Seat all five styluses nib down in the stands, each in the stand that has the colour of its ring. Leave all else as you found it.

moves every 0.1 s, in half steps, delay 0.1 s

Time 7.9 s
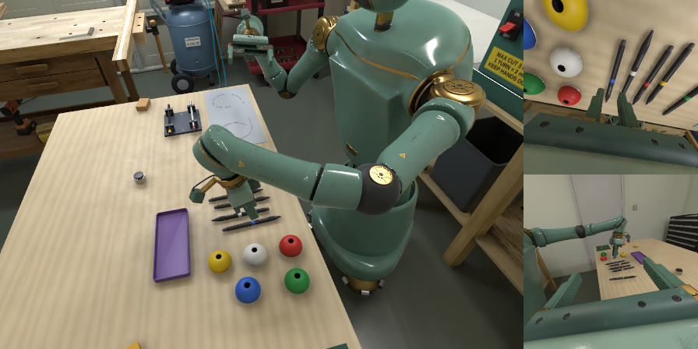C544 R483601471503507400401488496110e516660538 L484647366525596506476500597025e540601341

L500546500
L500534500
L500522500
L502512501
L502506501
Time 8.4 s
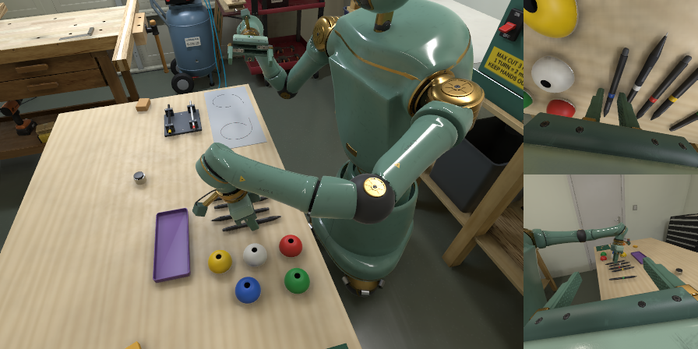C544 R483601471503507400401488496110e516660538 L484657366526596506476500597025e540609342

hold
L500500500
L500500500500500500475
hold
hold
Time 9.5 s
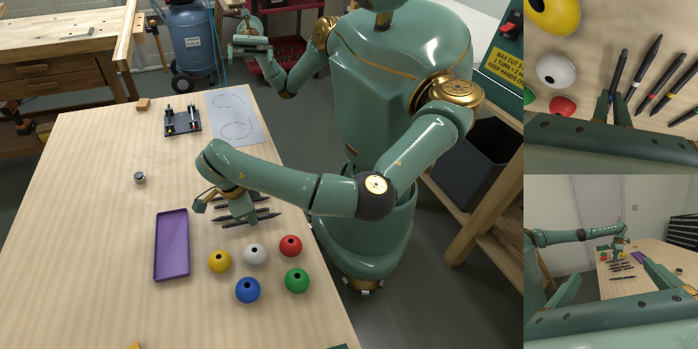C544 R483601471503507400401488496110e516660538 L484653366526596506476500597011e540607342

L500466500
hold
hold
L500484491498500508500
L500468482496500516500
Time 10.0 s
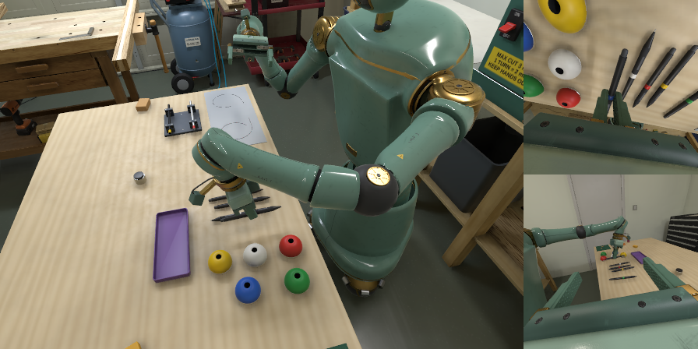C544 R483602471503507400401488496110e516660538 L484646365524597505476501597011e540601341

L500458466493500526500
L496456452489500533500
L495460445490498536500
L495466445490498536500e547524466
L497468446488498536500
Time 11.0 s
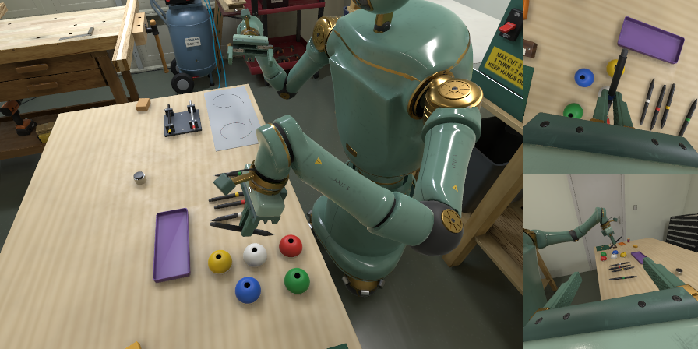C544 R483601471503507400401488496110e515660538 L481629339460591487473502596011e565611325

L498486461489498537500
L498488465488498539500
L499490468488498539500
L500492470488498536500
L501492473488500536500e556532500
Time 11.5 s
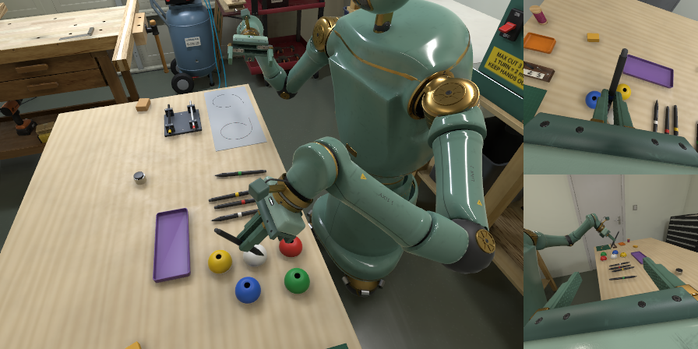C544 R483601471503507400401488496110e515660538 L480626329432570478471501596011e580620322

L501492476489500537500
L502494479489498537500
L503496481489498537500
L503500481489498537500
L504504484489498535500
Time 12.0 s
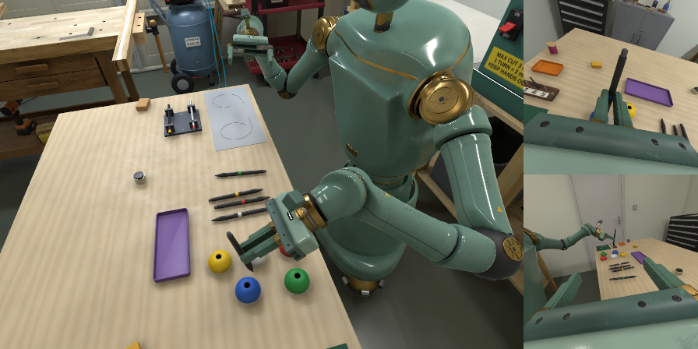C544 R483601471503507400401488496110e515660538 L481625323413540472470500595011e595627323

L503510490490500527500
L501514494495500518500
L502510496
hold
L500500500
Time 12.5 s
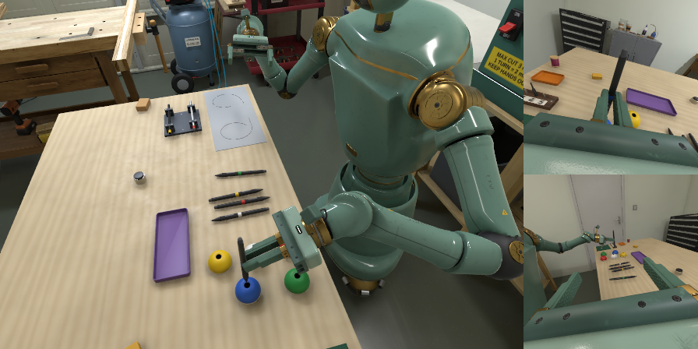C544 R483601471503507400401488496110e515660538 L481627322408526471470500595011e601631326

hold
hold
L502500501499500502500
hold
hold
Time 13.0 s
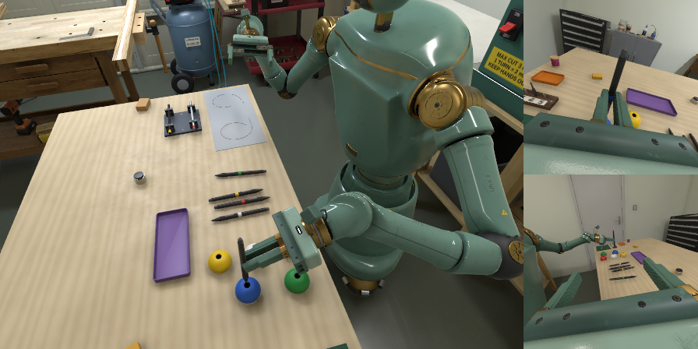C544 R483601471503507400401488496110e515660538 L481628322408525470469500595011e601632326

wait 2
L500504500
L502508501
L501510503
L501510503
L501510503
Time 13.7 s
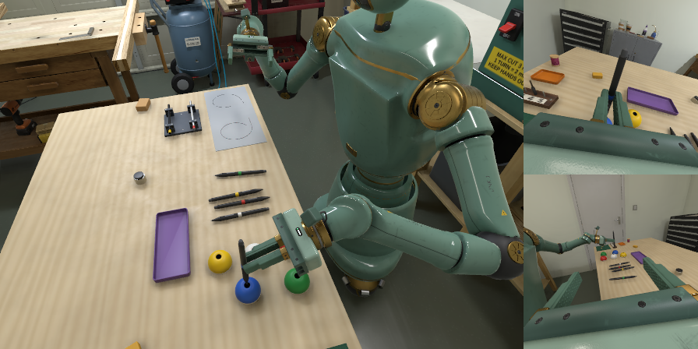C544 R483601471503507400401488496110e515660538 L481630322408525470469500595011e601633326

L501510503
L500510500
L500510500
L502510501
L502510501
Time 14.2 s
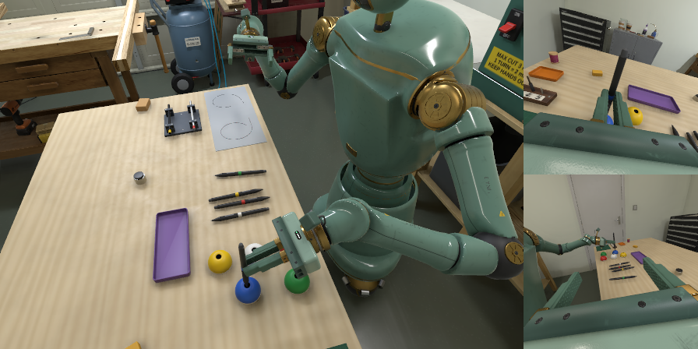C544 R483601471503507400401488496110e515660538 L481632322408525470469500595011e601634327

L500510500
L499510502
L502510501501500498500
L502512501e502510505
L502512501
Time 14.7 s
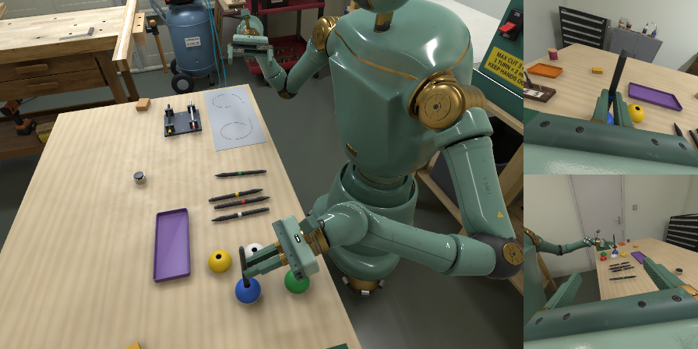C544 R483601471503507400401488496110e515660538 L481636322408526470469500595011e602636328

L500510500
L500508500
L500508500
L502508501
L500498500
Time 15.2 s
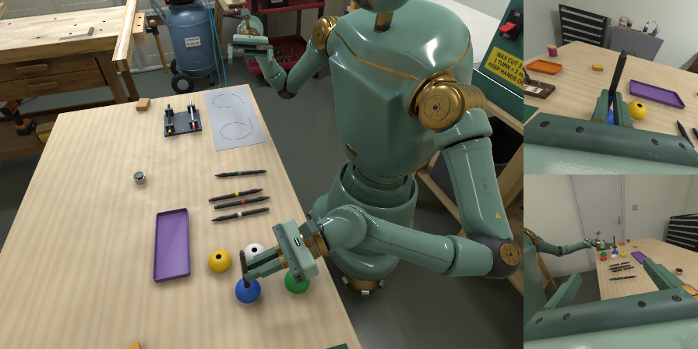C544 R483601471503507400401488496110e515660538 L481638322408526470469500595011e602638329

hold
hold
hold
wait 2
L502500501499500502517
hold
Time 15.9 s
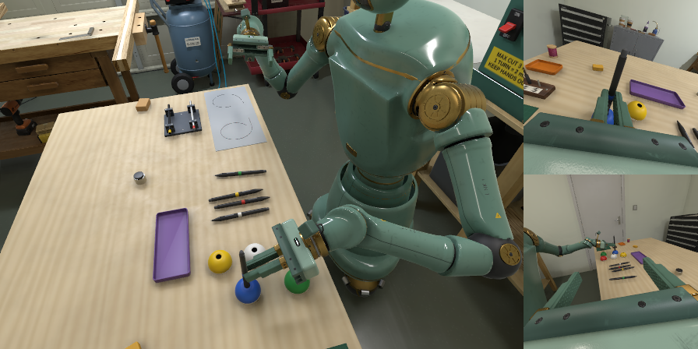C544 R483601471503507400401488496110e515660538 L481638322408526471469500595011e602637329

hold
hold
hold
L509496505503500495500
L520492513505500487500
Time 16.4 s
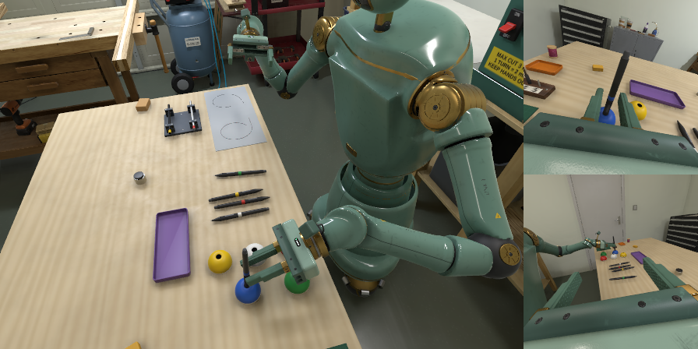C544 R483601471503507400401488496110e515660538 L481638322408525470469500595028e602638329

L526494523508500477500
L524498531511502467500
L520502535511502463500
L516504538511502463500
L511506540511502463500
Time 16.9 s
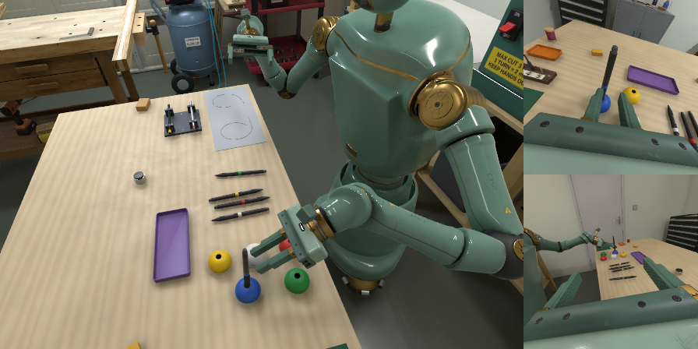C544 R483601471503507400401488496110e515660538 L487638330418551474470501595028e598627324

L507504542511502463500
L504502545511502463500
L501500550513502462493
L494492558513502462500
L488484566511502463500
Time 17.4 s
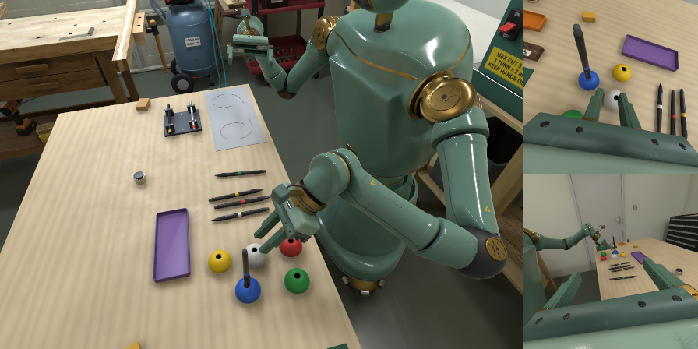C544 R483601471503507400401488496110e515660538 L489639340438576481472501596022e584625323

L480480576511502463500
L473480585511502463500
L468486587511502463500
L470498583511502463500
L473508576511502463500
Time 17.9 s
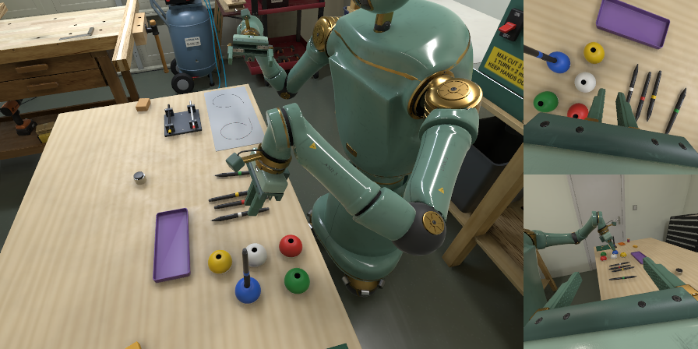C544 R483601471503507400401488496110e515660538 L482635363471595491474502597021e550609333

L477514569512502464500
L477518565511502465500
L479522561511502465500
L482526560511502465500
L483530559511500465500
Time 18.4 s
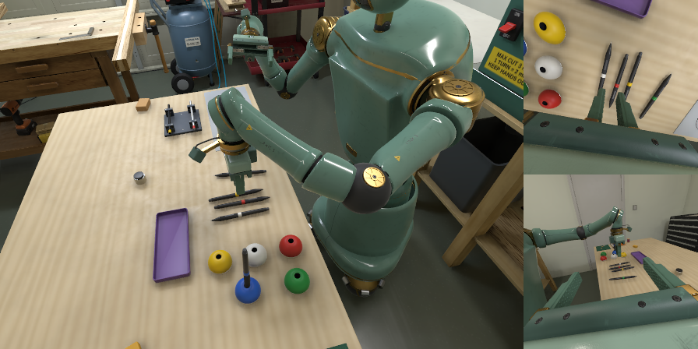C544 R483601471503507400401488496110e515660538 L475640381506600501476501597021e532601350

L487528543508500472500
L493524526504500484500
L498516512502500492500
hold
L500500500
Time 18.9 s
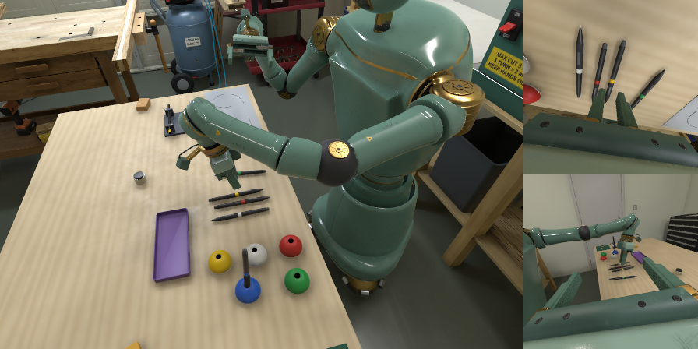C544 R483601471503507400401488496110e515660538 L473646390525597506477501597021e526601360

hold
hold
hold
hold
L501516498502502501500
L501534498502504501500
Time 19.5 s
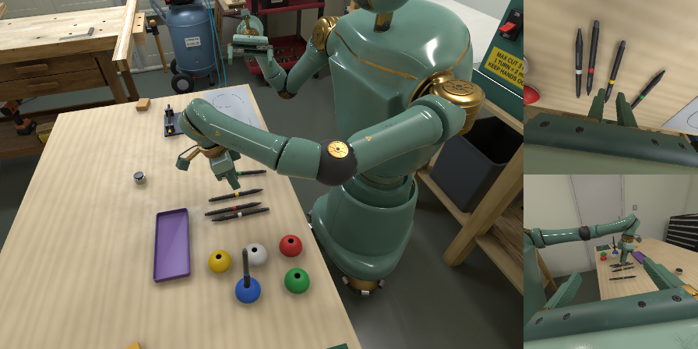C544 R483601471503507400401488496110e515660538 L473646390525597505477500597021e526602360

L500542500
L500538500
L500528500
L502518501500500500500
L502510501
